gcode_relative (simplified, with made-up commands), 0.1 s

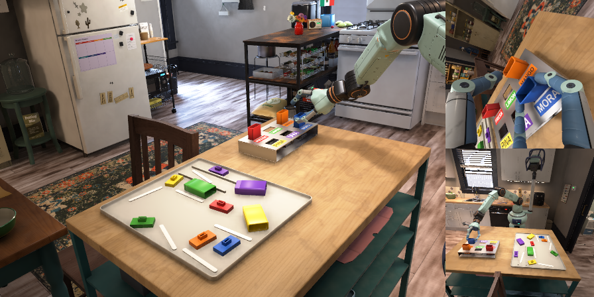R 703 -349 105, 85 3 -53, -53 -2 -85, 61, tips 0 -42 147, 32 19 146, -31 18 146. Base. Camera -38 828 574, 64 -65 -40, -73 -68 -6

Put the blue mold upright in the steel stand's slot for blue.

G91 G1 X0.0 Y0.0 Z0.0 A0.0 B0.0 C0.0 S48.1
M100 (index) 1.2 0.9 -0.1
M100 (middle) -1.2 1.1 -0.1
